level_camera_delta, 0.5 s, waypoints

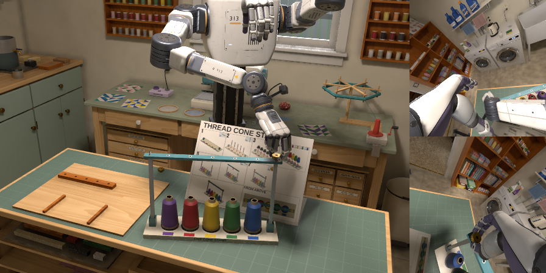R 226 549 1119, -1 100 0, 54 0 -84, 18, tips 14 31 124, 24 65 125, 6 64 125, -10 41 59, -21 40 54. L 135 205 1212, 0 100 0, -16 0 99, 96, tips 15 12 123, 21 -106 124, 4 -106 125, -13 -107 122, -28 -104 102. Base. Camera 840, 1 40 92, 100 -2 0

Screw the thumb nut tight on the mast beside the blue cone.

R501500498500618499485t502516495i499492498m500493497r500501497l500501497 L500500500 B500500500
